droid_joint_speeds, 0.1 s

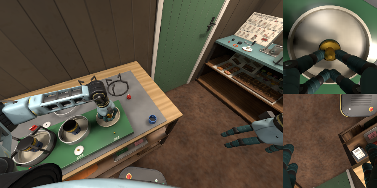R joints 94 108 -84 144 -83 96 127, 274 -348 219, -1 0 -100, 0 100 0, 112, tips 19 -66 131, 19 66 131, -19 66 131, -19 -66 131. L joints 58 61 -76 121 -111 85 28, 388 218 69, 0 0 -100, 86 -51 0, 12, tips 19 14 130, 19 -15 130, -19 -5 130, -19 6 130. Torso joints 737. Base. Camera 129 8 612, 63 7 -77, 11 -99 0

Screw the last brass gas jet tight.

[0.00, 0.00, 0.00, 0.00, 0.00, 0.00, 0.00, 0.00, 0.000, 0.000, 0.000, 0.000, 0.000, 0.000, 0.000, 0.000, 0.000, 0.000, 0.000, 0.000, 0.06, 0.14, -0.10, 0.09, 0.01, -0.05, -2.07, 1.00, 0.000, 0.000, 0.000, 0.000, 0.000, 0.000, 0.000, 0.000, 0.000, 0.000, 0.000, 0.000, 0.000, 0.000, 0.000, 0.00]
